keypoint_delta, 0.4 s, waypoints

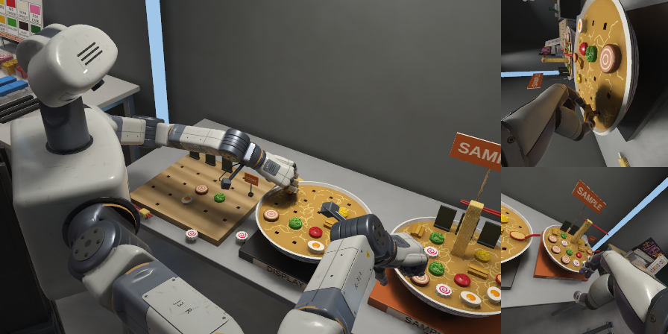R 308 660 614, 18 98 11, 85 -21 49, 35, tips 15 22 125, 24 71 125, 7 71 125, -10 40 66, -22 39 60. L 143 767 1042, 49 70 52, -74 2 67, 11, tips 19 -29 124, 19 -65 125, 6 -45 62, -10 -43 56, -22 -42 51. Base. Camera 888, 2 56 83, 100 -3 0

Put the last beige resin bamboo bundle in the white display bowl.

R500500500496501498504499502t500500500i500499500m500500500r500500500l500500500 L500506498511495496494496511t503471488i501528488m500501501r500500500l500500500 B500500500
